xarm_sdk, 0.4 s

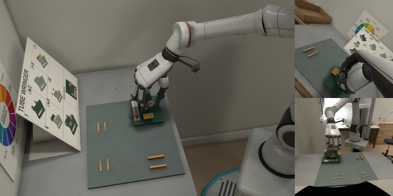R 571 26 116, 1 -1 -100, 69 72 0, 30, tips 22 41 177, 33 92 178, 9 92 178, -14 57 94, -30 55 85. Base. Camera 251 732 934, 30 -63 -72, -91 -41 -2
arm.set_servo_cartesian([571.3, 26.2, 116.1, -180.0, 1.1, 136.0])
arm.set_gripper_position(186)
arm.move_thumb(21.6, 40.8, 176.8)
arm.move_index(33.3, 91.9, 177.6)
arm.move_middle(8.9, 92.0, 178.0)
arm.move_ring(-13.8, 57.0, 93.8)
arm.move_little(-30.0, 55.4, 84.5)
base.move(0.0, 0.0, 0.0)

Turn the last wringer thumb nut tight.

arm.set_servo_cartesian([573.2, 23.6, 115.5, -179.7, 0.3, 174.1])
arm.set_gripper_position(184)
arm.move_thumb(21.7, 40.9, 176.8)
arm.move_middle(8.7, 91.4, 177.5)
arm.move_ring(-13.9, 57.1, 93.4)
arm.move_little(-30.1, 55.6, 84.0)
